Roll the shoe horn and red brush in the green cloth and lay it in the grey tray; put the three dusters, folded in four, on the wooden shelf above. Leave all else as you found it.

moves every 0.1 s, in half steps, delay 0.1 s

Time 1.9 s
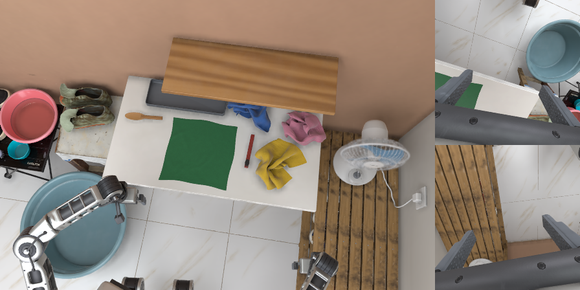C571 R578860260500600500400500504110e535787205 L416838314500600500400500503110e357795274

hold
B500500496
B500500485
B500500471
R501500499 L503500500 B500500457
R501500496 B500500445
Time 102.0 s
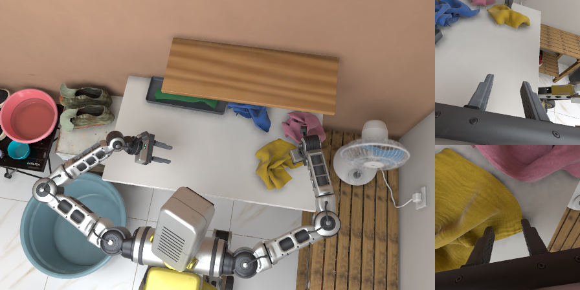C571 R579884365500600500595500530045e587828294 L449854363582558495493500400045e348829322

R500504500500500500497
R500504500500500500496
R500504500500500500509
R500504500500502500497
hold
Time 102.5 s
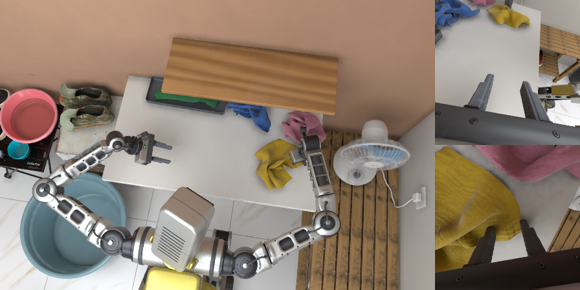C571 R579884366500600501595500531042e587828294 L449854363582558495493500400045e348830322

hold
hold
R500504500499500499497
hold
hold
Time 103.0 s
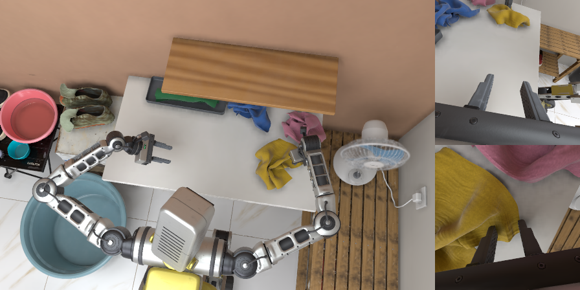C571 R579884366500600500595500530035e586828294 L449854363582558495493500400045e348830322

R501504499500500500496
hold
hold
R500504500500500500496
hold
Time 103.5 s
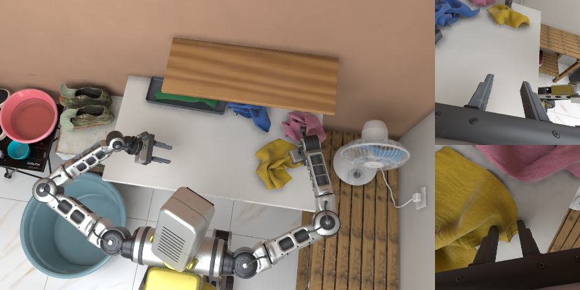C571 R579884366500600500595500530031e586828294 L449854363582558495493500400045e348830322

R503504500500502500496
hold
hold
R500504500500500500496
hold
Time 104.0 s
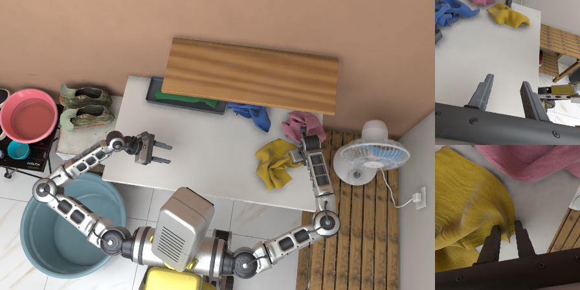C571 R579884366500600500595500530023e586828294 L449854363582558495493500400045e348830322

R500504500500500500496
hold
R501504499500500500496
hold
hold
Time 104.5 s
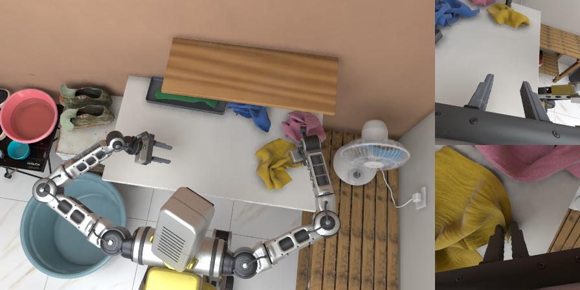C571 R579884366500600501595500530012e587828294 L449854363582558495493500400045e348830322

R501504499497502500497
hold
R500504500500500500500
hold
R501504499500500500497
